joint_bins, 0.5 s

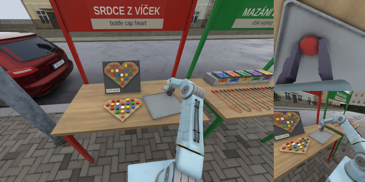R joints 31 63 27 61 -61 57 -144, 738 -261 24, 23 -25 -94, -71 -70 1, 30. Torso joints 509. Base. Camera 26 176 659, 78 -8 -62, -10 -100 0

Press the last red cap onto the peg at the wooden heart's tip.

123 97 127 169 130 122 153 3 128 128 128 128
